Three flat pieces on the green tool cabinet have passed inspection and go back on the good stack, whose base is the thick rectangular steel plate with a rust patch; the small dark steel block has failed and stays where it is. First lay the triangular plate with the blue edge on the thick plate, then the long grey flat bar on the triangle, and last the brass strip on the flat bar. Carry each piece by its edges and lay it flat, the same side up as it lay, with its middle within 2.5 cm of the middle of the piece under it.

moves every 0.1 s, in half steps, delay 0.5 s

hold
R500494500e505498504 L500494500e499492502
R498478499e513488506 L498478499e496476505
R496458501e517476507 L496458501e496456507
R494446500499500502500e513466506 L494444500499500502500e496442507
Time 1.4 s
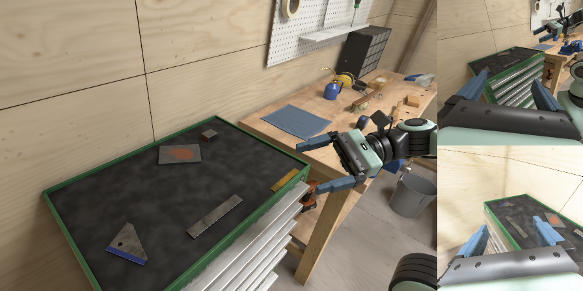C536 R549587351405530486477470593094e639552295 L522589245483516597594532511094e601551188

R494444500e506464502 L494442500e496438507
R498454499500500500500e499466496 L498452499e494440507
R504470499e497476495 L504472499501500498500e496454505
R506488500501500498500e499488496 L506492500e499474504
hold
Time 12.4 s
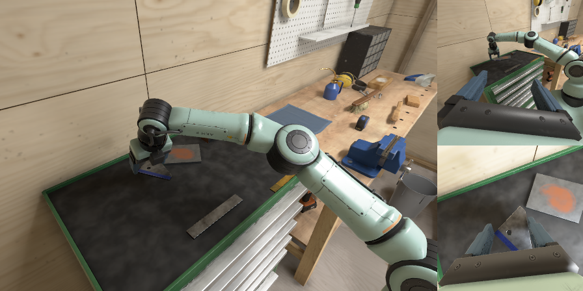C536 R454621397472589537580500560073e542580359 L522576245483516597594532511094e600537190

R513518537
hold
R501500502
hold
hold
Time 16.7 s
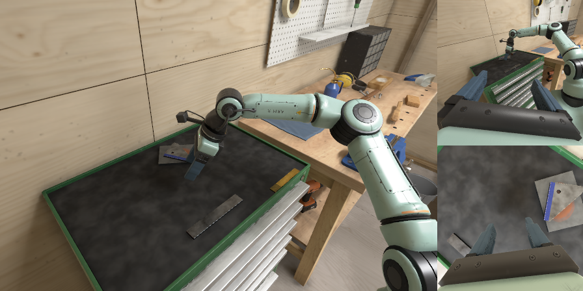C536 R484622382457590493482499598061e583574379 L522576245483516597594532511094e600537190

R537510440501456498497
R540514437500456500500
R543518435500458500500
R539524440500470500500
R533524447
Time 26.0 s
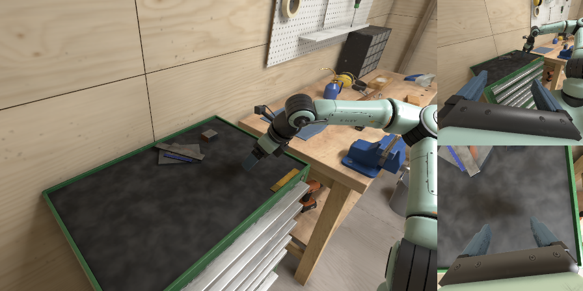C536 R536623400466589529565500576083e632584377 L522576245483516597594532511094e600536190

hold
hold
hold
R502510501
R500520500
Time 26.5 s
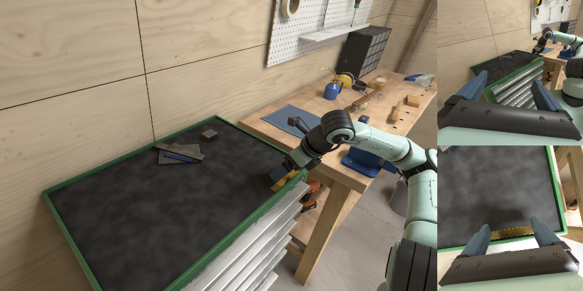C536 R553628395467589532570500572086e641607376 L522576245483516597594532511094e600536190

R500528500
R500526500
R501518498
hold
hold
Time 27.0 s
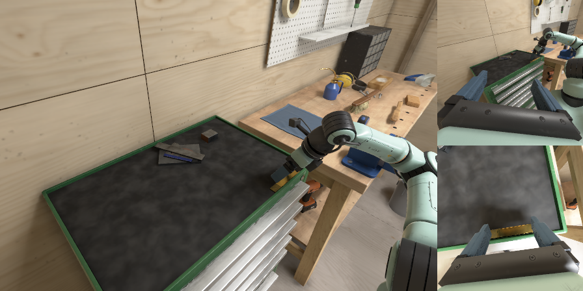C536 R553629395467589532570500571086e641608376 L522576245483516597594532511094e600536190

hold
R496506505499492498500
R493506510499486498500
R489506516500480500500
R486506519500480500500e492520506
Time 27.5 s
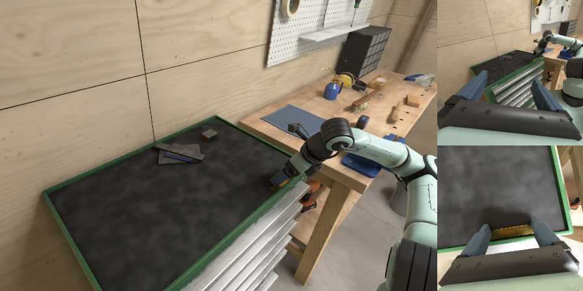C536 R553632395467589532570500571086e642610376 L522576244483516597594532511094e600536190

R484506519500478500500
R484506519500478500500
R486506519500478500500
R487506517500478500500
R487506517500480500500
R487506515500482500500
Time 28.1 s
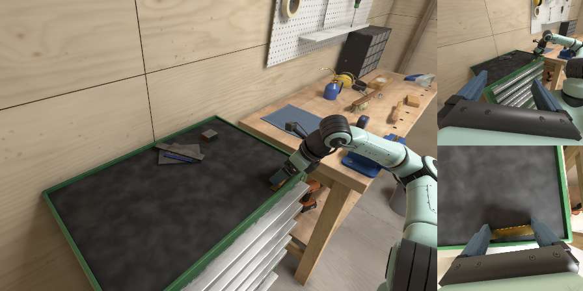C536 R551632397464589528561500579086e640612377 L522576244483516597594532512094e600536190

R491506510501488498500
hold
hold
R499506502500498500500
hold
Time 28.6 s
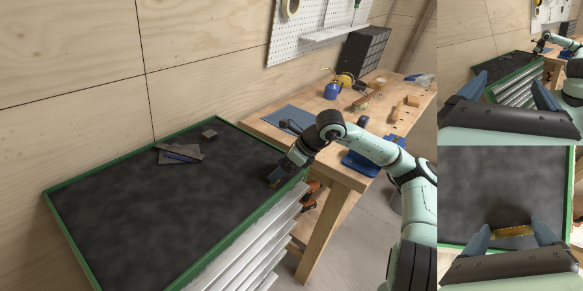C536 R548632401459589521547500588086e638614378 L522576244483516597594532511094e600536190

hold
R499496502500504500500
R499486502500512500496
R501482504500524500500
R501486502501534498491
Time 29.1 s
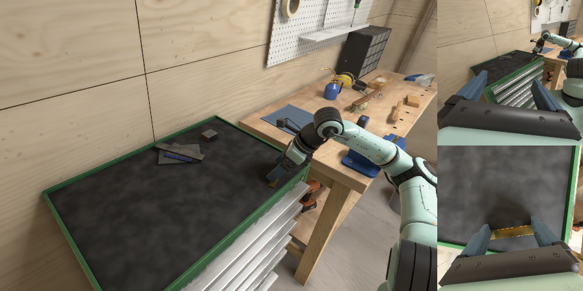C536 R548632402459589520544500590086e638614378 L522576244483516597594532511094e600536190

R503494503501540498500e490476506
R503496503500544500495
R503498503500544500500
R503496503500544500494
R503498503500544500500
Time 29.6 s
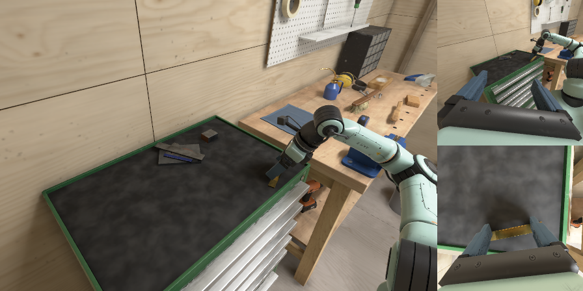C536 R548630402462589525555500584077e637610379 L522576245483516597594532511094e600536190

R503496503500544500495
R503498503500544500500
R506498502498544499495e475474508
R504498501500544500500
R504496501500544500496
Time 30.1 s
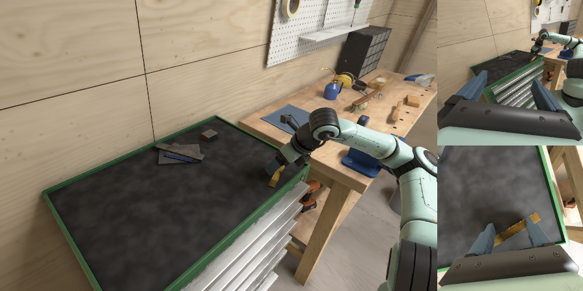C536 R549629403472589536579500561066e635604380 L522576245483516597594532511094e600537190

R504498501500544500500
R506498502498544499497
R506498500498544499500
R504496499500544500500e470462502
R504496501500544500500e472450496
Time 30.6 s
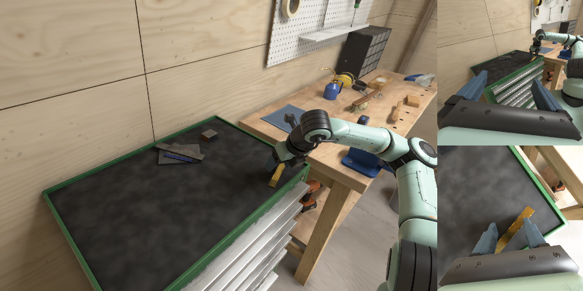C536 R550629403486589543595500531052e629598381 L522576245483516597594532511094e600536190

R504498499500544500500e475440491
R504496499500544500500
R504496499500544500500
R502498499500544500500e469460493
R507498498498542499500e474454489
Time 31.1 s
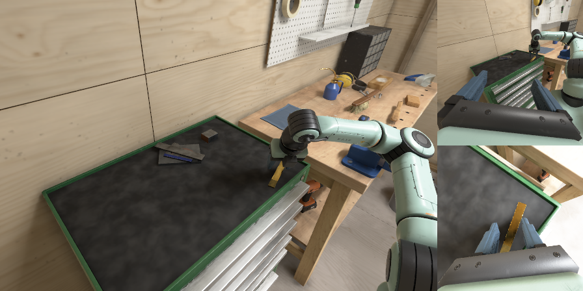C536 R551628403501590544600500497049e623591382 L521576245483516597594532512094e600537190

R507500498500534500500
R503500497499526502500
hold
R498502499500506500500
hold
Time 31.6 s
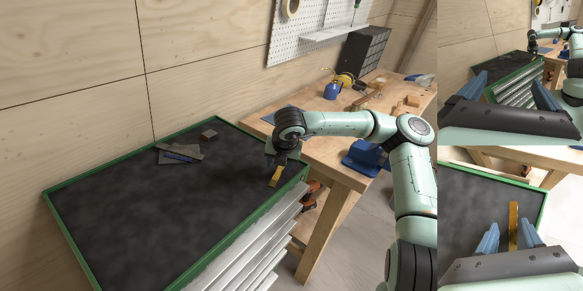C536 R552628403516590541593500464049e617580380 L521576245483516597594532512094e600536190

hold
hold
R500510500
R500520500
R502528499
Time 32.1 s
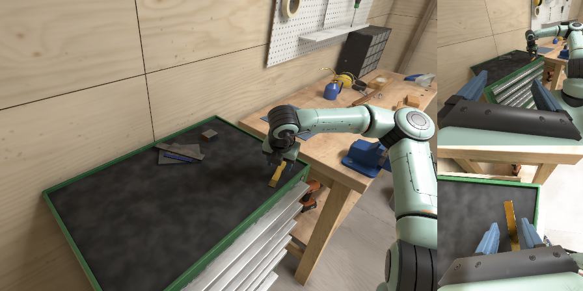C536 R552628403520590539589500454049e615578380 L522576245483516597594532511094e600536190

R500528500
R500518500
R500510500
hold
hold
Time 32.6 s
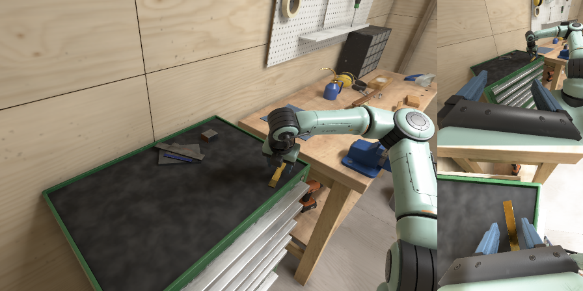C536 R552631403521590539589500454049e615579380 L522576245483516597594532511094e600536190

hold
R500500500500500500460
R500500500500500500460
R500500500500500500465
hold
hold
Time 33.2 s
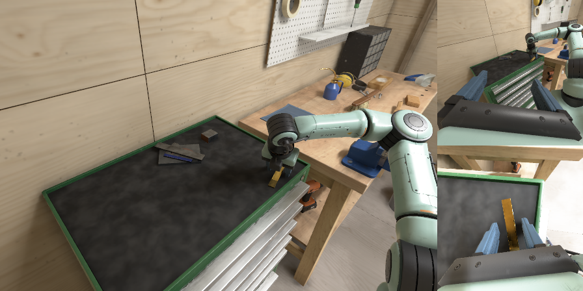C536 R552633403520590539589500454049e615580381 L522576245483516597594532511094e600536190

hold
R489480503500496500500
R476462506500490500500
R451450511500478500500
R436452515500466500500
R424460518500458500500
R424468518500454500500
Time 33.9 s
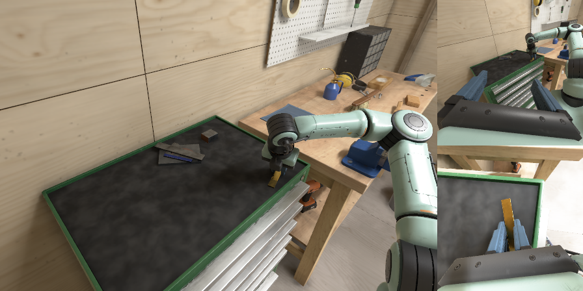C536 R552633403520590539589500454019e615580381 L522576245483516597594532511094e600536190

R425476517500454500500
R429480518502454501500
R429484516502456501500e466514509
R431488516500456500500
R432490514499454502500
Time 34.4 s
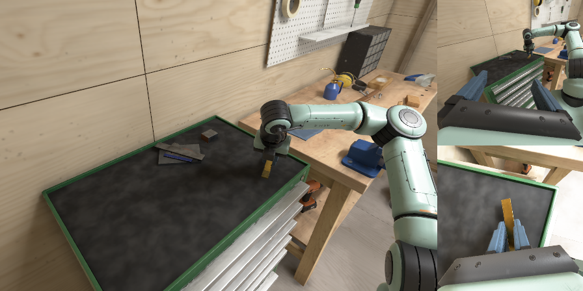C536 R540624406512590542596500474019e607577381 L522576245483516597594532511094e600536190

R432490514499454502500
R432492512499454502500
R432494512500456500500
R434496513502456501500
R434496513502456501500
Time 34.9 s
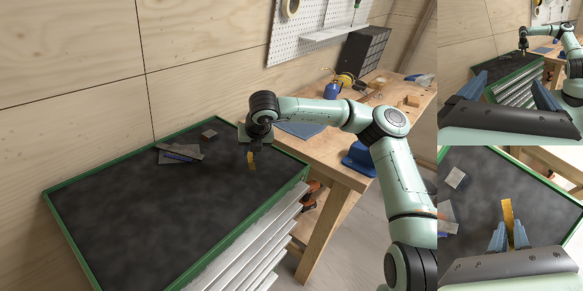C536 R523620410495590543599499512019e600579383 L522576245483516597594532511094e600536190

R434498513502454501500
R432498512500454500500
R432500512500454500500
R430500512500456500500
R430502514500456500500
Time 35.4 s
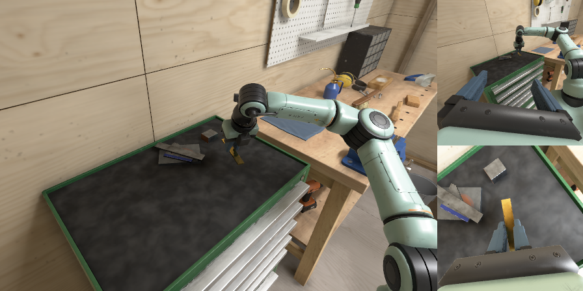C536 R508619412480590539589500545019e592582384 L522576245483516597594532512094e600536190

R428504513500454500500
R426508513500454500500
R422510514501454502500
R415514516501458502500
R412520517502462501500
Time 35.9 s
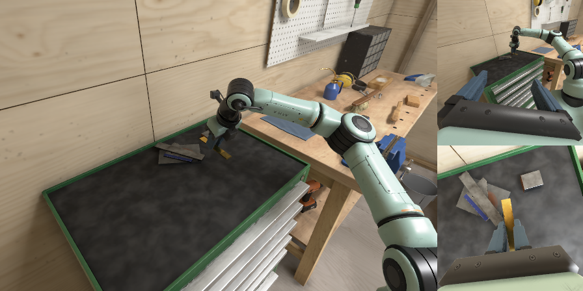C536 R493618415469590530569500573019e582586384 L522576245483516597594532512094e600536190

R421526515500474500500
R437528511
R462520508
R484508504502500501500
hold
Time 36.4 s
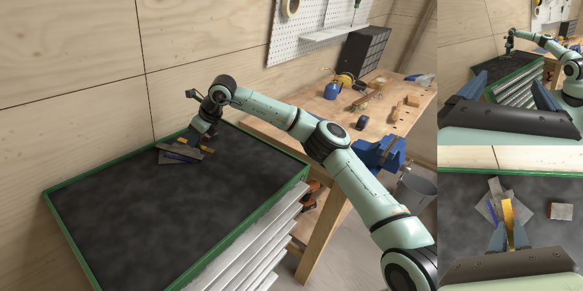C536 R477621418460590519544500590019e564591379 L522576245483516597594532512094e600536190

hold
hold
R500504500
R500510500
R500516500
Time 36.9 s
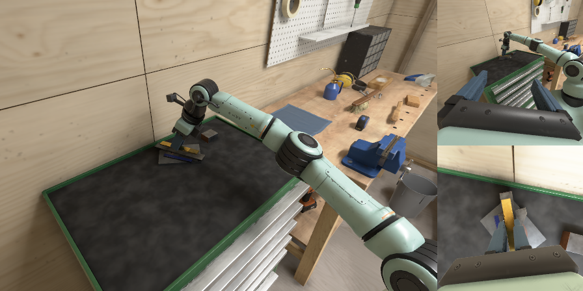C536 R466625420459590515536500593019e552593373 L522576245483516597594532512094e600536190

R500516500
R500510500
hold
hold
R500500500500500500517
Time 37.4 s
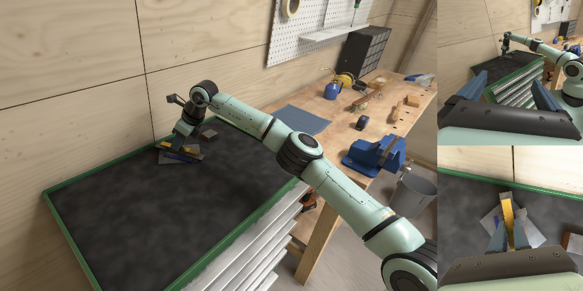C536 R467627420459590516536500593019e552594374 L522576245483516597594532511094e600536190

hold
hold
hold
hold
hold
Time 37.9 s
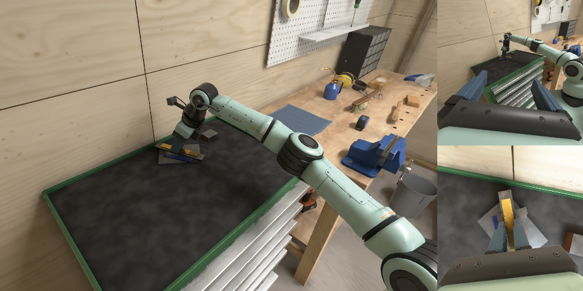C536 R467628420459590516536500593033e553595374 L522576245483516597594532511094e600536190

R504478495
R511452491500500500528
R528426475
R546416461499500498540e554462521
R564418447499500498530e577464530
R571426439499500498500e583466529
R565446443
R552462454
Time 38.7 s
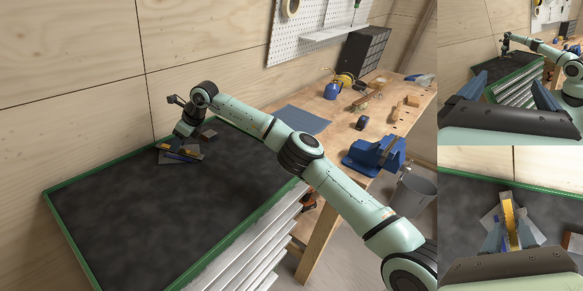C536 R468623419459590516536500593056e555591374 L522576245483516597594532511094e600536190

R530482473499500498500
hold
R503498497
hold
hold
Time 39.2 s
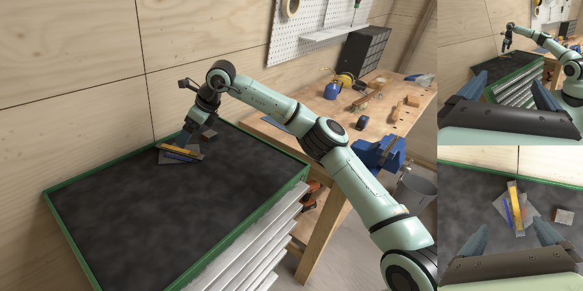C536 R481607408460590516536500593094e571584380 L522576244483516597594532511094e600536190

hold
hold
hold
hold
hold
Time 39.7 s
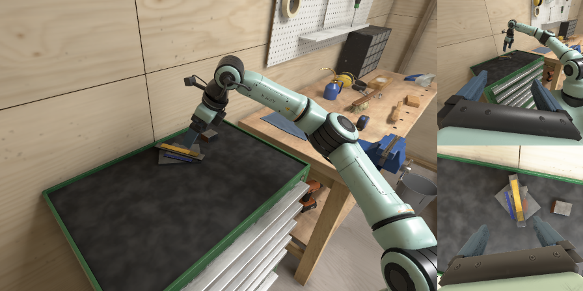C536 R484605406461591515536500593094e573584380 L522576245483516597594532511094e600536190

hold
hold
hold
hold
hold
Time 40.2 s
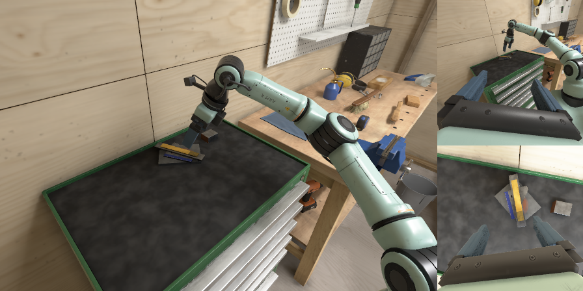C536 R484605406461591515536500593094e573584380 L522576245483516597594532511094e600536190

done
